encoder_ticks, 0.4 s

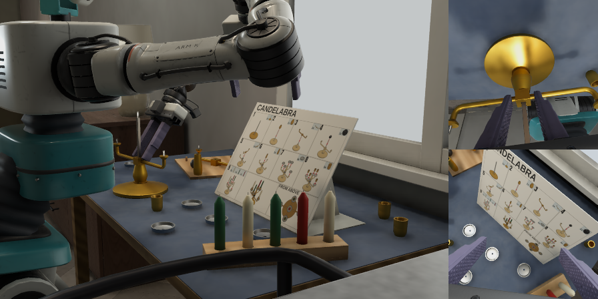R joints 99 62 -62 119 -80 99 30, 428 -235 306, 34 19 -92, 48 -88 0, 128. L joints 104 37 -120 92 -49 92 -130, 344 197 102, -60 -6 -80, 10 -100 0, 39. Torso joints 256. Base. Camera -299 -1094 401, 57 80 -19, 81 -58 0
3169,2757,1345,3399,1136,3175,2395,128,3232,2468,684,3093,1492,3093,569,39,256,0,0,2048

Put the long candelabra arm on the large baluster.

3168,2757,1344,3400,1136,3174,2395,128,3232,2450,692,3027,1502,3125,546,39,257,0,0,2048
